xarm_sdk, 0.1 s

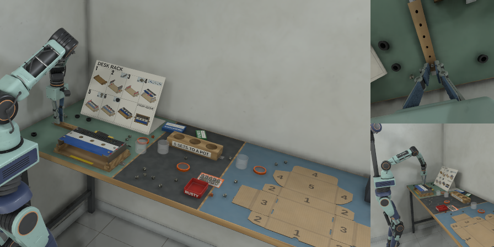R 559 202 35, 0 0 -100, -100 1 0, 17. Base. Camera -824 -1027 962, 83 33 -45, 41 -91 9
arm.set_servo_cartesian([559.4, 202.2, 34.7, 180.0, -0.1, -90.5])
arm.set_gripper_position(107)
base.move(0.0, 0.0, 0.0)

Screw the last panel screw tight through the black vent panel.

arm.set_servo_cartesian([559.9, 202.0, 32.7, 180.0, -0.1, -90.6])
base.move(-0.1, -0.2, 0.0)
